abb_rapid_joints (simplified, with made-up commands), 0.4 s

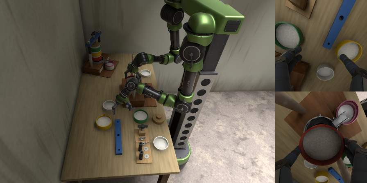R joints -26 -25 133 -34 -85 -125, 329 -166 181, 0 0 -100, -84 54 0, 104, tips 0 -59 146, 12 62 147, -12 62 147. L joints -25 -12 114 -28 -73 -135, 423 116 129, 0 0 -100, 95 32 0, 101, tips 0 59 146, 12 -59 147, -12 -59 147. Torso joints 649. Base. Camera 454 1000 1135, -11 -73 -68, -99 10 6
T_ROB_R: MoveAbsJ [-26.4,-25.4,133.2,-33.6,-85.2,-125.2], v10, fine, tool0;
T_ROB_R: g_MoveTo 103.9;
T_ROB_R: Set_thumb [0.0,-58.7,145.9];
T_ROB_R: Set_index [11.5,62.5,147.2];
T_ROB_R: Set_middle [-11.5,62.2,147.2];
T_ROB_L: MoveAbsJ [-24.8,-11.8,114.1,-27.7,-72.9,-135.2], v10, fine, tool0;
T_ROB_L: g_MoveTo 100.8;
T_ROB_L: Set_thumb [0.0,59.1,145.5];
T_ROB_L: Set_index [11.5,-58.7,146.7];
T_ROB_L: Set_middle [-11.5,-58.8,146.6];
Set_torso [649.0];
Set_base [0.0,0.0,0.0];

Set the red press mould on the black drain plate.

T_ROB_R: MoveAbsJ [-25.4,-26.6,132.1,-33.2,-82.8,-124.6], v20, fine, tool0;
T_ROB_R: g_MoveTo 89.5;
T_ROB_R: Set_thumb [0.0,-41.8,147.2];
T_ROB_R: Set_index [11.5,46.7,149.2];
T_ROB_R: Set_middle [-11.5,46.3,149.2];
T_ROB_L: g_MoveTo 100.9;
T_ROB_L: Set_thumb [0.0,59.4,145.5];
T_ROB_L: Set_middle [-11.5,-58.5,146.6];
Set_base [0.0,-0.1,0.0];
